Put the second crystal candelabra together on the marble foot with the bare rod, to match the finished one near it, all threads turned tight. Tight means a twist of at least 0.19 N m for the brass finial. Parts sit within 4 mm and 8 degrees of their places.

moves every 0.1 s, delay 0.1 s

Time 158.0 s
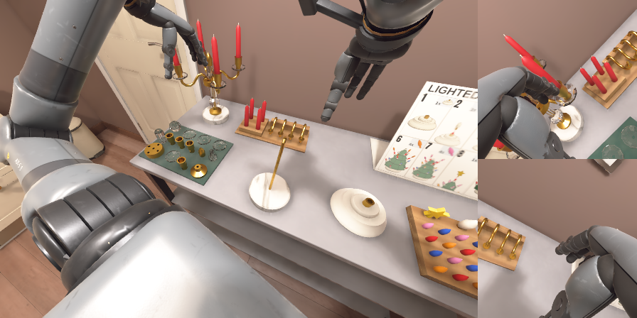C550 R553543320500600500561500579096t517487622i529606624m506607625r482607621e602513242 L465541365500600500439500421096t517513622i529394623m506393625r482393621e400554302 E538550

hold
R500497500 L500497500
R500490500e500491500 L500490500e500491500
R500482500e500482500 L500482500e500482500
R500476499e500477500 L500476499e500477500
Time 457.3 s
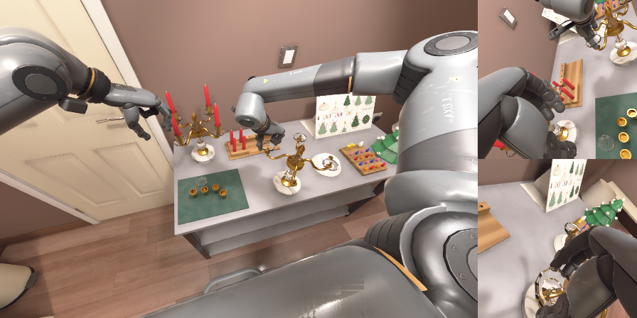C550 R532611357504600499586497551050t517511624i526577625m506578624r487542556e582526313 L444568330501600502430502428039t517481624i526425625m506425625r487460567e378545242 E484550

R500503500
R500503500
R500504500
R500506500
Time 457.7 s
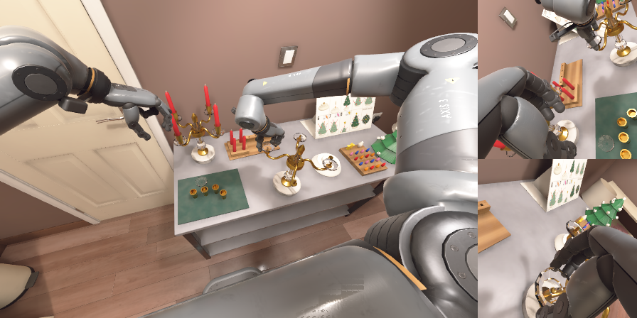C550 R532612357504600499586497551050t517511624i526577625m506579624r487542556e581527314 L444568330501600502430502428039t517481624i526425625m506425625r487460567e378545242 E484550

R500499500
hold
hold
hold
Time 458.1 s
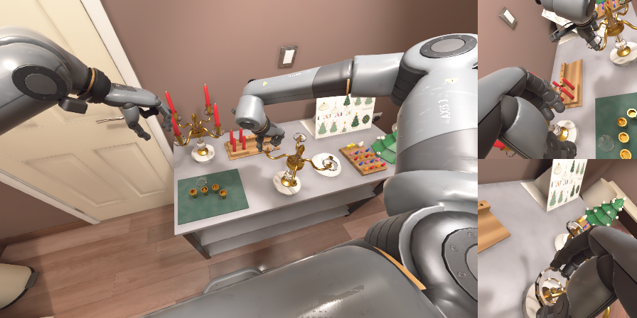C550 R532612357504600499586497551050t517511624i526577625m506579624r487542556e581526313 L444568330501600502430502428039t517481624i526425625m506425625r487460567e377545242 E484550

hold
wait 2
R499502499
R499504499
R500506500
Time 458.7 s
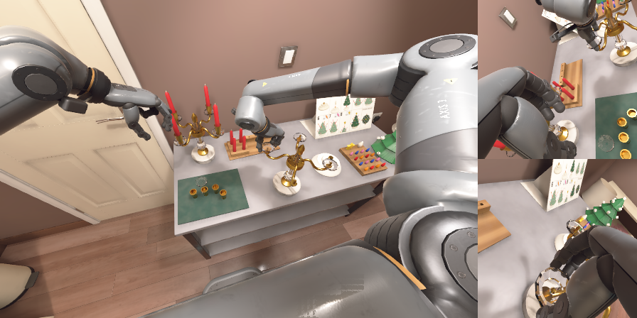C550 R532613357504600499586497551050t517511624i526577625m506579624r487542556e581527314 L444568330501600502430502428039t517481624i526425625m506425625r487460567e377545242 E484550

R500506500
R500506500
R500505500
R500505499
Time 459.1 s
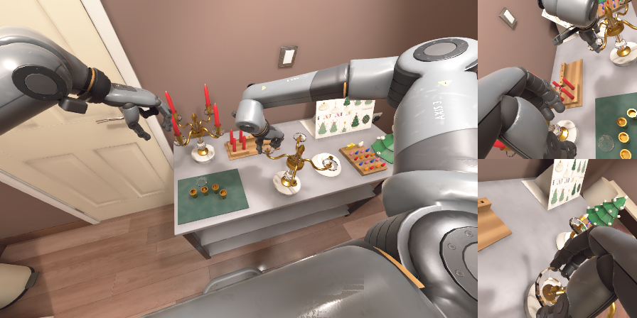C550 R532616357504600499586497551050t517511624i526577625m506579624r487542556e581528314 L444568330501600502430502428039t517481624i526425625m506425625r487460567e377545242 E484550

R499505499
R499503500
hold
hold
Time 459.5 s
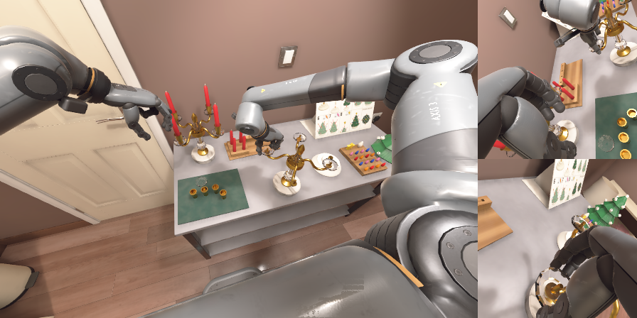C550 R532617357504600499586497551050t516511624i526577625m506579624r487542556e580529315 L444568330501600502430502428039t517481624i526425625m506425625r487460567e377545242 E484550

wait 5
Rt501510499i500495499m500495499
Rt500502500i500499500m500499500
Rt500499500i500501500m500501500
Rt500498500i500501500m500501500
Rt500498500i500502500m500502500
Rt500497500i500502500m500502500
